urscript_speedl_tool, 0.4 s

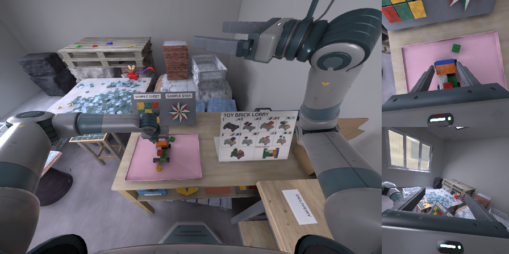R 61 82 417, -76 7 64, 64 -9 77, 128. L -178 621 455, -1 95 33, 100 0 3, 73. Head 0 47. Camera 712, 0 74 68, 100 0 0

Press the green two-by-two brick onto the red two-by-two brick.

speedl(in_tool([0.000, 0.000, 0.000, 0.00, 0.00, 0.00]), a=5) # right
rq_move(0) # right
speedl(in_tool([0.029, 0.007, -0.064, -0.01, 0.00, 0.02]), a=5) # left
rq_move(110) # left
set_head([0.00, 0.00])
